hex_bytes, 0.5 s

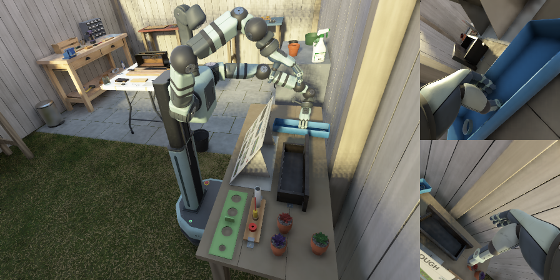R 222 352 778, 0 100 0, 95 0 -31, 81, tips 13 -10 103, 18 89 104, 3 90 105, -11 90 102. L 443 818 1133, -3 100 -3, 38 4 92, 23, tips 13 -21 104, 18 -57 106, 4 -57 105, -10 -57 102. Base. Camera 1693, -7 60 80, 99 12 0

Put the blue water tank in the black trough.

7FE8058028008008000008008008008008008008008008008008008008008008008008008005BC7D293A7F08016D97FF8008948048027087FD800800800
